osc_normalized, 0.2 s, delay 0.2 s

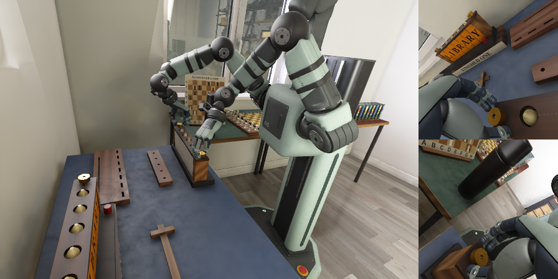R 454 -211 132, 0 1 -100, -96 -29 0, 30, tips 13 18 104, 20 60 105, 6 61 105, -9 34 55. L 410 63 131, 0 0 -100, -69 -72 0, 32, tips 13 -17 105, 20 -61 105, 5 -61 105, -9 -34 55. Base. Camera 562 669 463, -25 -88 -41, -97 23 10

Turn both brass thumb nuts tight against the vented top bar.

[0.000, 0.002, -0.001, 0.000, 0.000, 0.000, 0.45, 0.000, 0.039, 0.000, 0.000, -0.027, 0.000, 0.000, -0.032, 0.000, 0.000, 0.000, 0.000, 0.000, 0.004, 0.003, 0.001, 0.001, -0.005, 0.45, -0.002, -0.041, 0.001, 0.000, 0.032, 0.000, 0.000, 0.031, 0.000, 0.000, 0.000, 0.000, 0.000, 0.000, 0.000]
